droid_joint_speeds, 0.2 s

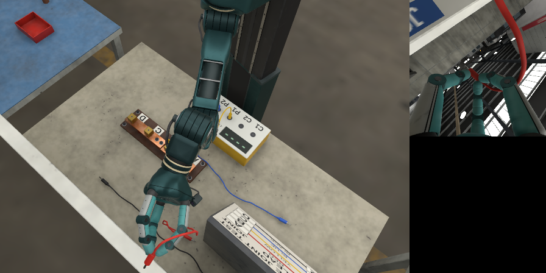R joints -42 71 86 -16 -108 -22, 621 436 588, 76 64 -7, -20 33 92, 14, tips 0 -25 152, 10 6 151, -8 5 149. Torso joints 735. Base. Camera 624 554 1228, -31 -34 -89, -78 62 4

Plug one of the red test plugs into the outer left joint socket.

[0.01, 0.07, -0.16, 0.16, 0.05, 0.15, 1.00, 0.000, 0.000, 0.000, 0.000, 0.000, 0.000, 0.000, 0.000, 0.000, 0.000, 0.000, 0.000, 0.00]
